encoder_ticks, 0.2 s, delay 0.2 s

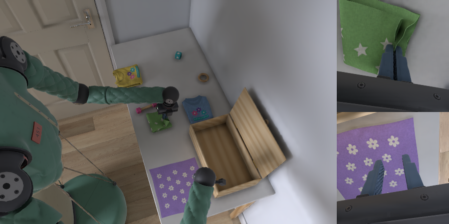R joints 52 51 -80 104 -119 76 -125, 681 -265 870, 0 0 -100, 0 -100 0, 31. L joints 13 19 -23 98 27 -111 117, 647 201 810, -17 0 -99, 99 1 -17, 2. Torso joints 891. Base. Camera 451 -537 2155, 14 49 -86, 96 -29 -1
2635,2623,1141,3230,697,2918,622,31,2198,2259,1782,3166,2353,787,3379,2,891,0,0,2048

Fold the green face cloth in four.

2636,2623,1141,3231,698,2919,622,31,2180,2277,1774,3209,2316,867,3388,31,890,0,0,2048
